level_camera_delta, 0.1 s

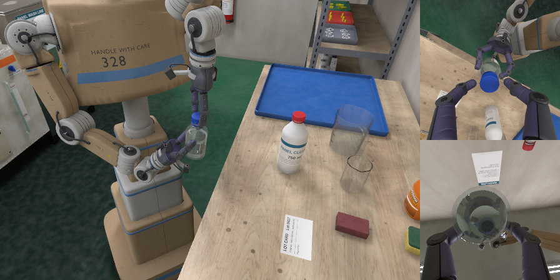R -39 494 670, 68 -72 -15, 16 -6 99, 50, tips 0 -41 146, 0 25 146. L -29 425 659, -8 100 4, -26 -6 96, 50, tips 0 34 146, 0 -33 147. Camera 690, 0 61 79, 100 -1 0

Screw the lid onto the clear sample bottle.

R500500500500500500485t500527494i500465485 L500500501t500500500i500500500
